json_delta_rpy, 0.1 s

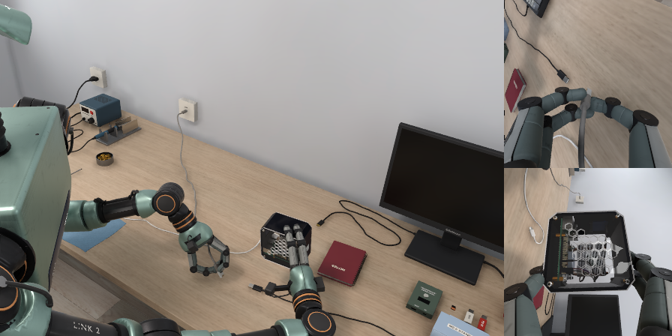R 603 119 175, 8 100 4, -11 -3 99, 98, tips 0 -58 146, 12 57 147, -12 57 147. L 438 201 41, 50 -36 -79, -84 0 -54, 0, tips 0 9 129, 12 -10 132, -12 1 128. Camera 318 -655 915, 19 82 -54, 98 -19 5

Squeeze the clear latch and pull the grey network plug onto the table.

{"right": {"grip": 0.66}, "left": {"position": {"x": -0.9, "y": -0.3, "z": -4.8}, "rotation": {"roll": 0.2, "pitch": 0.3, "yaw": 0.0}}}
